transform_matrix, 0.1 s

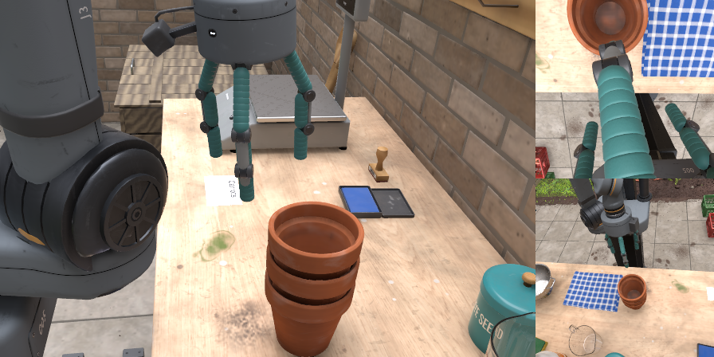R 376 124 320, 10 3 -99, 69 -72 4, 104. Camera 286 -400 610, 17 85 -50, 98 -17 5
matrix: 0.717 0.690 0.095 0.376 0.691 -0.722 0.031 0.124 0.091 0.043 -0.995 0.320; gripper: 0.104

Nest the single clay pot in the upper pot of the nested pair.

matrix: 0.719 0.689 0.086 0.372 0.690 -0.723 0.023 0.124 0.078 0.043 -0.996 0.326; gripper: 0.128
